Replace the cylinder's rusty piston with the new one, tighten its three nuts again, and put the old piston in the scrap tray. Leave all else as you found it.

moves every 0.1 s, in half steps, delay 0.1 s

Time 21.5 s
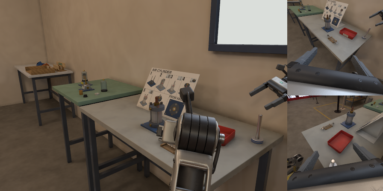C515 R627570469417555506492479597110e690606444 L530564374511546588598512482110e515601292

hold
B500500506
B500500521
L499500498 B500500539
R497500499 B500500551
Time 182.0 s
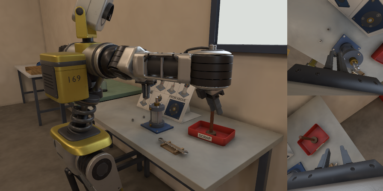C515 R574572442539591511527500404033e541519365 L507581528500600500592500460012e445534567

L524498456500416500500
L519510463500434500500
L513514473500452500500
L508514485500472500500
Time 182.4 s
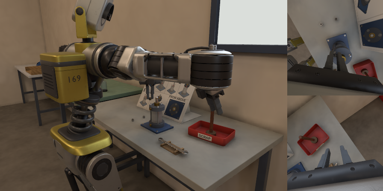C515 R574572442539591511527500404033e541519365 L511580520500600500599500511012e454536562

L503512494
L500508500500498500500
hold
hold
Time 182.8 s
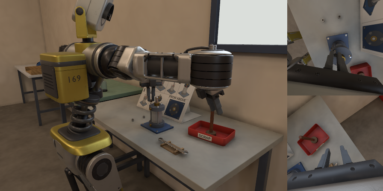C515 R574572442539591511527500404033e541518365 L512583518500600500597500524012e455538561

L500500500500500500500
hold
L500502500
L499504498
L497508499
L498512501
L500510500
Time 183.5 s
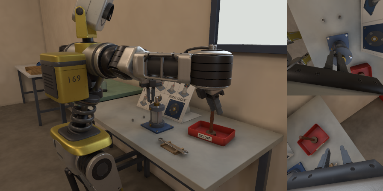C515 R574572442539591511527500404033e541518365 L512584518500600500597500524012e455538561

L502506499
L500504500
hold
hold
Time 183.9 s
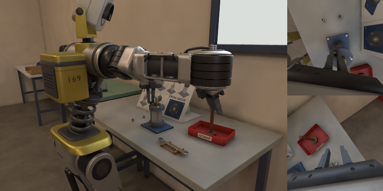C515 R574572442539591511527500404033e541518365 L512585518500600500597500524012e454539561

L500500500500546500500
L500500500500594500500
L500500500500614500500
L500500500500614500500
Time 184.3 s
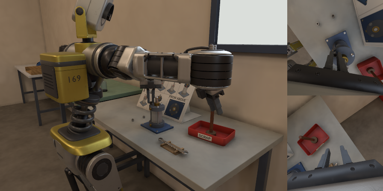C515 R574572442539591511527500404033e541518365 L512585518500600500600500490012e454538561

L500500500500614500500
L498500501500614500500
L498500501500614500500
L498500501500614500500
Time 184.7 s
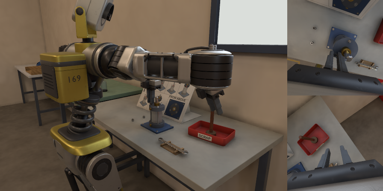C515 R574572442539591511527500404033e541518365 L512585518500600500558500418012e455535562

L498500501500616500500
L498500501500616500500
L498500501500614500500
L498500501500614500500
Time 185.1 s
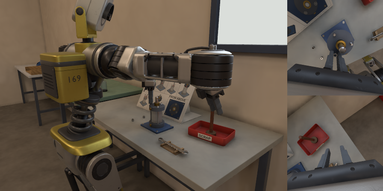C515 R574572442539591511527500404033e541518365 L512585518500600500476500403012e455532562

L498500501500614500500
L498500501500614500500
L498500501500614500500
L498500501500614500500
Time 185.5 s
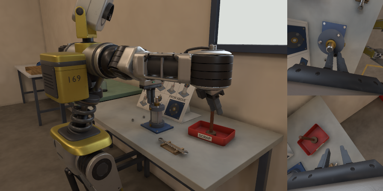C515 R574572442539591511527500404033e541518365 L512585518500600500416500445012e455530563

L498500501500614500500
L498500501500616500500
L498500501500616500500
L498500501500614500500
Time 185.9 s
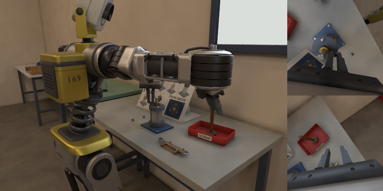C515 R574572442539591511527500404033e541518365 L512585518500600500407500538012e455529563

L500500500500614500500
L500500500500612500500
L500500500500594500500
L500500500502572499510
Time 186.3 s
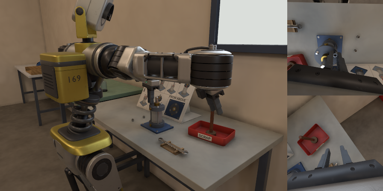C515 R574572442539591511527500404033e541518365 L512586518500600500467500594012e455527563

L500500500500540500508
L500500500500514500500
hold
L500500500500498500500
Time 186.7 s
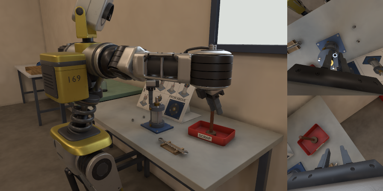C515 R574572442539591511527500404033e541518365 L512586518500600500500500600020e455527563

L500494500500492500500
L500488500500478500500
L500488500500440500500
L500494500500402500500
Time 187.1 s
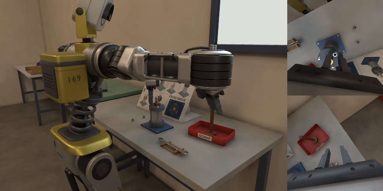C515 R574572442539591511527500404033e541518365 L512585518500600500496500600020e455526563

L500498500500384500500
L500500500500380500500
L499500498500380500500
L500500500500380500500
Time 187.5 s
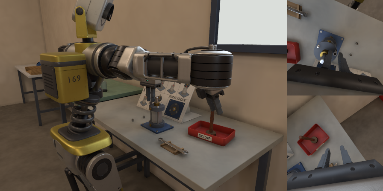C515 R574572442539591511527500404033e541518365 L512583518500600500424500565020e455527563

L500500500500380500500e500500500
L500500500500380500500
L500500500500380500500
L500500500500380500500
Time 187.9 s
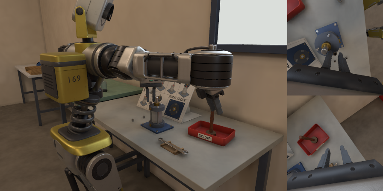C515 R574572442539591511527500404033e541519365 L512583518500600500402500480020e455528563

L500500500500380500500
L500500500500380500500
L500500500500380500500
L500500500500380500500
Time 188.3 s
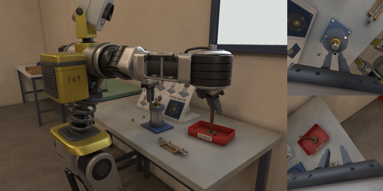C515 R574572442539591511527500404033e541519365 L512583518500600500454500411020e455530563

L500500500500380500500
L500500500501380502500
L500500500501380502500
L502500499500380500500
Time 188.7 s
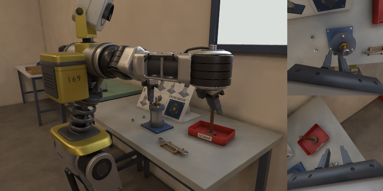C515 R574572442539591511527500404033e541519365 L512583518500600500531500405020e455532562

L500500500502382499500
L500502500500382500500
L500500500500380500500
L500500500500384500500
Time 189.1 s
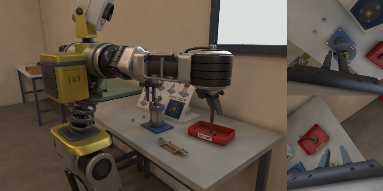C515 R574572442539591511527500404033e541519365 L512583518500600500593500464020e455534562

L499504498500404500500
L500508500500430500500
L500510500500462500500
L500510500
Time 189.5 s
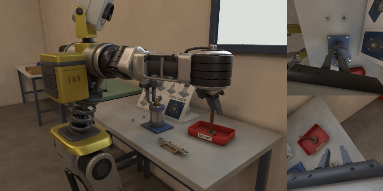C515 R574572442539591511527500404033e541519365 L512584518500600500590500544020e455537561

L500506500500498500500
hold
hold
L500500500500500500480
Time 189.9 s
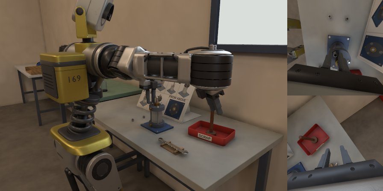C515 R574572442539591511527500404033e541519365 L512586518500600500587500550020e454538561

hold
hold
hold
L500500500500528500500
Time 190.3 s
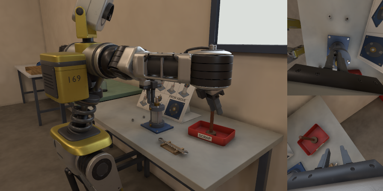C515 R574572442539591511527500404033e541519365 L512586518500600500587500550012e454538561

L500500500500576500500
L500500500500608500500
L500500500500618500500
L500500500500620500500
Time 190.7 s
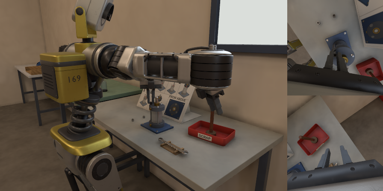C515 R574572442539591511527500404033e541519365 L512586518500600500600500493012e455536562

L500500500500620500500
L500500500500620500500
L500500500500620500500
L500500500500620500500
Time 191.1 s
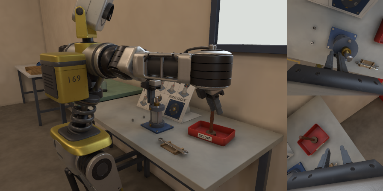C515 R574572442539591511527500404033e541519365 L512586518500600500557500418012e455534562

L500500500500618500500
L502500499500618500500
L502500499500620500500
L502500499499620498500
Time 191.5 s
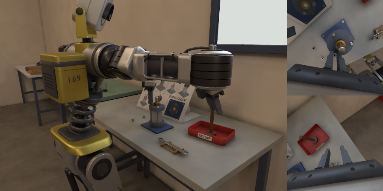C515 R574572442539591511527500404033e541519365 L512586518499600500472500404012e455531562

L502500499499620498500
L502500499500620500500
L502500499500620500500
L500500500500620500500
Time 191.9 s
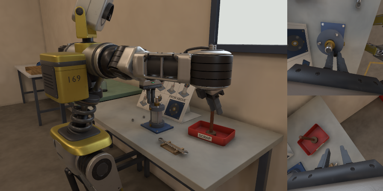C515 R574572442539591511527500404033e541519365 L512586518500600500407500462012e455529563

L500500500500620500500
L500500500498620501500
L500500500498620501500
L500500500500620500500
